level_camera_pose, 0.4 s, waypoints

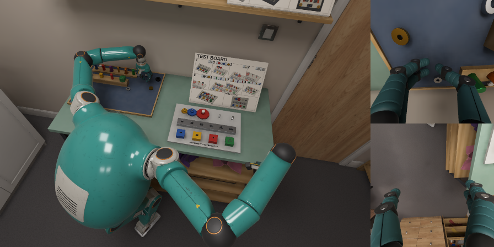R 330 811 325, 0 100 0, 17 0 99, 126, tips 0 -75 146, 12 74 147, -12 74 147. L -210 984 1093, 4 99 16, -96 -1 27, 10, tips 0 14 145, 12 -13 147, -12 -13 146. Base. Camera 1824, 4 80 60, 100 -5 0
R583703331500600500517500599126t500500500i500500500m500500500 L448746523504599516404499527010t500500500i500500500m500500500 B500500500

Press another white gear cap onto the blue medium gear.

L447748523504599516404499528010
